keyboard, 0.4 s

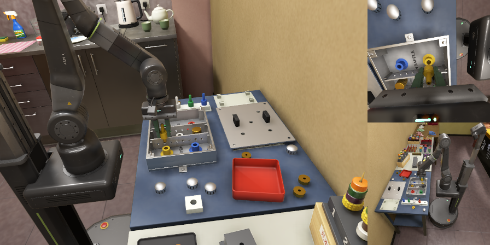R -122 513 732, 0 100 0, -100 0 0, 24. Base. Camera 608, -5 54 84, 100 10 0

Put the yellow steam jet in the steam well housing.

> f30 x24
